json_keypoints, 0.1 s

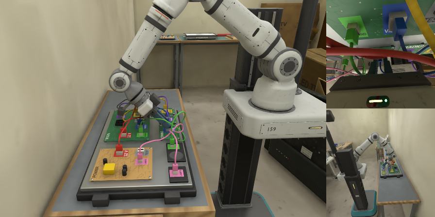R 115 -403 71, 1 68 -73, -100 1 -1, 15. Base. Camera 873 -448 468, -91 4 -41, 5 100 -1
{"arm": {"points": [113.0, -484.0, 158.8, 132.1, -402.8, 70.8, 97.2, -402.4, 70.5]}, "base": [0.0, 0.0, 0.000]}

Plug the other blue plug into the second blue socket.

{"arm": {"points": [113.5, -484.0, 161.7, 137.1, -402.9, 73.7, 93.2, -402.4, 73.3]}}
